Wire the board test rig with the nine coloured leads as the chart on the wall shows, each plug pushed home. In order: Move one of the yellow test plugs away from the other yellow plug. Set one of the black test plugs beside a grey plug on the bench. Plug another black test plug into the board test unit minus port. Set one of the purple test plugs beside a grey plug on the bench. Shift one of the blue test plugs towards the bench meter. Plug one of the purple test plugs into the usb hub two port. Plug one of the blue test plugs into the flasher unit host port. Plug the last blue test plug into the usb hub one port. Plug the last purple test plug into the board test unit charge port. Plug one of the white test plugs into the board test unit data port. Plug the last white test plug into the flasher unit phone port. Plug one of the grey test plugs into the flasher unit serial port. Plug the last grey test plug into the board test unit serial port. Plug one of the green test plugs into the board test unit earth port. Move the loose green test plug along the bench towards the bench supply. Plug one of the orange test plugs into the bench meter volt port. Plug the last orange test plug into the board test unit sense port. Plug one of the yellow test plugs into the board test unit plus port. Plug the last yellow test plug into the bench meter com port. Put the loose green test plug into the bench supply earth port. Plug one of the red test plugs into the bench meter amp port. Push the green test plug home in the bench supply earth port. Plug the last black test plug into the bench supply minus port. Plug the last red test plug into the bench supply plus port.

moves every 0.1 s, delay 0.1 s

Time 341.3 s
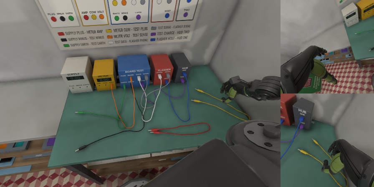C550 R597627353477597505523500597017t517525606i517569608m506544574r490540566l478539560e623535268 L391579257500600500550500413096t515512623i521394624m504394625r487393622l472396602e383553166 E471549

R463518510504501515500i500498500
R474516508502500511500t500498500
R487512504501500505500t500502499i501495498m500500498r500500498l501500498
R495506500t500500499i500498499m500500501r500500499l501500500
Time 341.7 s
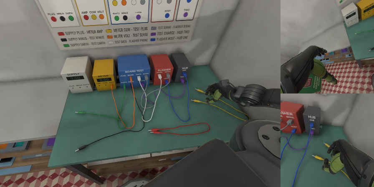C550 R583634357458590510524500597011t517528606i518565608m506544574r490540566l478539560e624548271 L391579257500600500550500413096t515512623i521394624m504394625r487393622l472396602e383553166 E471550

Rt501506498i501495498m500500498r500500498l500500498
R500499499500500500500t500501501i499502501m500500501r500500501l500500501
Rt500500501
R499501501
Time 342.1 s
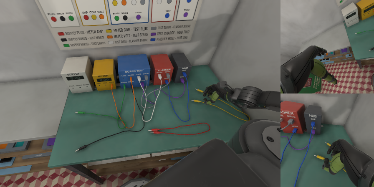C550 R582636357457590511524500597006t518531605i518561606m506543573r490540565l479539558e625550271 L391579257500600500550500413096t515512623i521394624m504394625r487393622l472396602e383553166 E471550

R495507502
R490512502500499500500i500501500
R489514502
R491514502
